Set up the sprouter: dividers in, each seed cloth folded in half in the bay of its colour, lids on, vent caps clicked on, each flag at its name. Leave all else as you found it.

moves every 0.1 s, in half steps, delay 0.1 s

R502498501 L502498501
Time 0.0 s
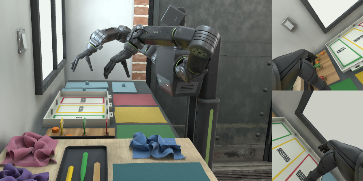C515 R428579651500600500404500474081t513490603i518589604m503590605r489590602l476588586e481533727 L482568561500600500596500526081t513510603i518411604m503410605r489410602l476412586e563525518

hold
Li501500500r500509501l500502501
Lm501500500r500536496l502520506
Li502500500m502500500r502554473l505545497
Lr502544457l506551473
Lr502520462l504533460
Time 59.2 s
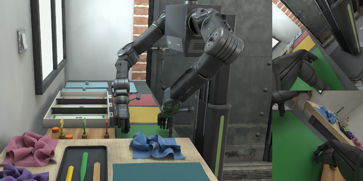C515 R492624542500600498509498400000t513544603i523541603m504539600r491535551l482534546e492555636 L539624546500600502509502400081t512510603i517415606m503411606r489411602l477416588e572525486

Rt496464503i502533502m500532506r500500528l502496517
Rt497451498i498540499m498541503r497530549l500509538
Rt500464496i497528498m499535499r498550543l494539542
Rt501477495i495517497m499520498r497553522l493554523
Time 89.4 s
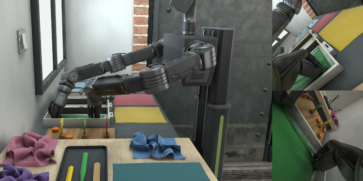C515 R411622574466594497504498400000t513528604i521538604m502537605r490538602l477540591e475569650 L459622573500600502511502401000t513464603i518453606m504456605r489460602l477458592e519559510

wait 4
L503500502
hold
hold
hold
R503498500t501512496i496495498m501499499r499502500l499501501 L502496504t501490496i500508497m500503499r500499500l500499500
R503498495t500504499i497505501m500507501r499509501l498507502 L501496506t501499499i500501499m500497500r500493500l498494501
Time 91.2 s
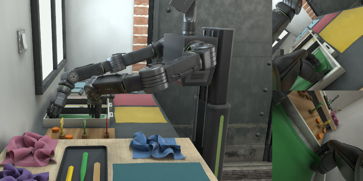C515 R411622572466594497504498400027t513519605i517559606m503558605r490559602l476561591e476568648 L459621574500600502511502401019t513476604i518445605m503444605r490444602l476442592e519559510

Lt500503501
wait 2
R505492496 L501494498
R506486492 L502488497
R508478486 L503480495t499503500
R510474483 L503474495
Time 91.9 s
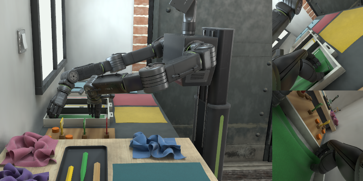C515 R411620571466594497504498400027t513519605i517559606m503558605r490559602l476561591e476568647 L459620574500600502511502401020t513477605i518445605m503444605r490444602l476442592e519558510

R513468482 L505468496
R513462485501500498500 L508464496t500499500
R519452494 L516456499
R525446503501500496500 L520450502
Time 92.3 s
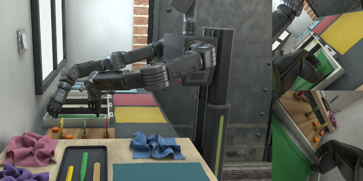C515 R413615568466594497504498400027t513519605i517559606m503558605r490559602l476561591e475566646 L460615573500600502511502401022t512479605i518445605m503444605r490444602l476442592e520556509

R527446510e487474535 L521448505e506470487
R527450514499500494500 L521452505
R522460513 L518462505
R516470509 L514472505
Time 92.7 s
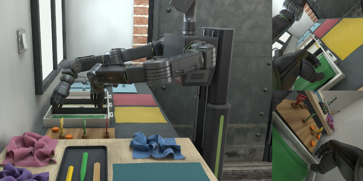C515 R417607569468595497504498400027t513519605i517559606m503558605r490559602l476561591e473562652 L463607574500600502511502401021t512477605i518445605m503444605r490444602l476442592e522551506

hold
R506492502 L504492501
hold
hold
